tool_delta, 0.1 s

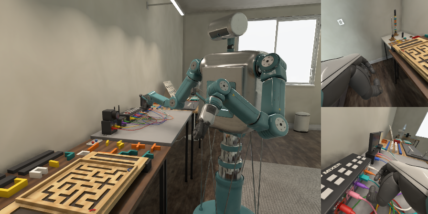R -152 370 1832, -50 85 15, 28 -1 96, 9, tips 17 29 106, 18 64 108, 6 43 74. L 120 246 726, -42 91 4, 10 0 99, 10, tips 17 -29 106, 17 -65 108, 7 -44 74. Base. Camera 436, 0 18 98, 100 0 0

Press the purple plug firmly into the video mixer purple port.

R500500503500500500499t500501500i500500499m499500500 L500500500500500500499t500499500i500500500m500500500 B500500500
